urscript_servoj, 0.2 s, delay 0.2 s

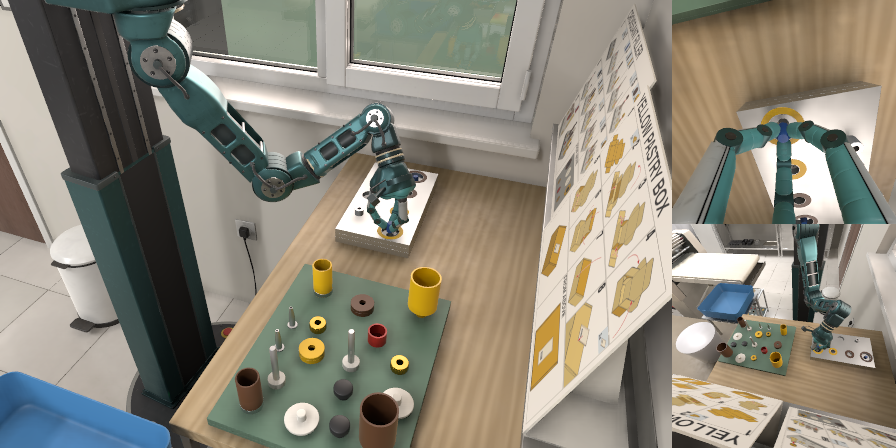R joints -34 26 99 -39 -105 -127, 480 194 68, 0 0 -100, -82 58 0, 10, tips 0 -14 152, 11 6 152, -12 7 152. Torso joints 685. Base. Camera 793 -720 810, -35 71 -61, 90 44 -1
servoj([-0.6006, 0.4523, 1.7297, -0.6738, -1.8298, -2.2229])
rq_move(237)
set_thumb([0.000, -0.014, 0.152])
set_index([0.011, 0.006, 0.152])
set_middle([-0.012, 0.007, 0.152])
set_torso([0.685])
set_base([0.000, 0.000, 0.0000])

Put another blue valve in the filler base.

servoj([-0.5996, 0.4377, 1.7053, -0.6673, -1.7976, -2.1984])
rq_move(255)
set_thumb([0.000, -0.002, 0.146])
set_index([-0.005, -0.003, 0.142])
set_middle([0.004, -0.002, 0.142])
set_base([0.000, 0.000, 0.0001])
